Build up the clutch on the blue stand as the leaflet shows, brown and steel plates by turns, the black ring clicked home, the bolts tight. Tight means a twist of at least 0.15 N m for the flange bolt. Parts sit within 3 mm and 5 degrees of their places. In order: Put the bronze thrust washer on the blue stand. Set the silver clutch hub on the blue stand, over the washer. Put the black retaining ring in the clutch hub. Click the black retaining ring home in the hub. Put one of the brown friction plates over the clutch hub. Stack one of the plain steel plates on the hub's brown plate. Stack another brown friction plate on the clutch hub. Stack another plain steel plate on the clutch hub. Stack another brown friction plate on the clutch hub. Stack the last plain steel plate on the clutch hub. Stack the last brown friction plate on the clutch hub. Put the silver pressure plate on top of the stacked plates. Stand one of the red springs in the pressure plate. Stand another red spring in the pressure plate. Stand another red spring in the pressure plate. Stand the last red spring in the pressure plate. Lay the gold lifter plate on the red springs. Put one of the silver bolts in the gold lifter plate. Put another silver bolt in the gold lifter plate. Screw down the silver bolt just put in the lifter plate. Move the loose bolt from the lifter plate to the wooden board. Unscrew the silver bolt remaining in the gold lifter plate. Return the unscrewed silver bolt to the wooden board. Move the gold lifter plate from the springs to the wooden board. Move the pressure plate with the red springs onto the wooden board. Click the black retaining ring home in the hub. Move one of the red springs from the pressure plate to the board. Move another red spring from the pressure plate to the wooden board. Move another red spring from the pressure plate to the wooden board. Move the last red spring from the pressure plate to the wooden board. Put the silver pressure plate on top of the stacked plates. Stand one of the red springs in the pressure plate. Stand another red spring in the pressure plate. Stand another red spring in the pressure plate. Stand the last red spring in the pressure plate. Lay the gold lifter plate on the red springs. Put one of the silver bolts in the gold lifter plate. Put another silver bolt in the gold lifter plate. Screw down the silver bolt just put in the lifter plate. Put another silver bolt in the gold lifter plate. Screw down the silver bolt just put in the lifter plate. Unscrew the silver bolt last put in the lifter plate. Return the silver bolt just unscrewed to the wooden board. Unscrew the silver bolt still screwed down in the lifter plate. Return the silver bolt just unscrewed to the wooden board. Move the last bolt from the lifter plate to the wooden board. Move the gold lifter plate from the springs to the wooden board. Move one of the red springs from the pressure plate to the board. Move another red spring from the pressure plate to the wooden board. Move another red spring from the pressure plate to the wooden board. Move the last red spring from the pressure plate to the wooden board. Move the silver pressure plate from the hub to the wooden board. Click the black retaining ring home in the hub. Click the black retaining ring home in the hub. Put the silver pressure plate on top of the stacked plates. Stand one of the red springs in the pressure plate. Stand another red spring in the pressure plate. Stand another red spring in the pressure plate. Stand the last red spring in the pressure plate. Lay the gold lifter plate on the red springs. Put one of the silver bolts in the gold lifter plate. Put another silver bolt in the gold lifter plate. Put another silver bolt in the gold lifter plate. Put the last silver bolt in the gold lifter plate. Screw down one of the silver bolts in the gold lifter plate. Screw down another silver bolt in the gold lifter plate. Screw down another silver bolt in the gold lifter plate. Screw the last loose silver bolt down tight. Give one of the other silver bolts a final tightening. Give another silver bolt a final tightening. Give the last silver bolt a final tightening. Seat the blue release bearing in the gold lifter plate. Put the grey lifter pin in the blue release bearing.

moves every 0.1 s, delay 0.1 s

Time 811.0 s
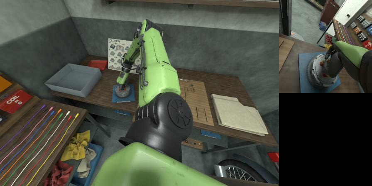C552 R473642373501600504442503418004t517533606i519560608m506544571r490541562e513540355 E434552

Rt501509497i502490497
Rt499507498i501491497
Ri502491496
Rt498508497
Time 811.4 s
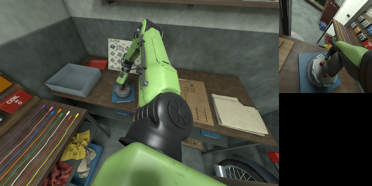C552 R473642373501600504442503418000t519536606i519557609m506544571r490541562e513540355 E434552

hold
Rt498509496i502491496
Rt498509496
Rt498510496
